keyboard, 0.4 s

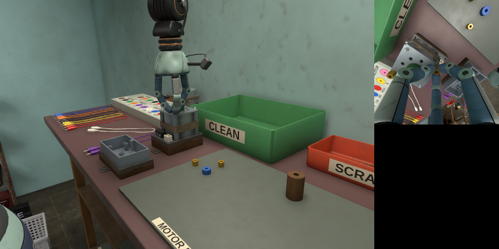R -42 176 678, 0 100 -1, -73 -1 -68, 8, tips 0 -12 146, 11 5 146, -11 5 146. Base. Camera 300, -1 31 95, 100 5 0

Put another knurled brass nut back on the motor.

> w1 e24 x8
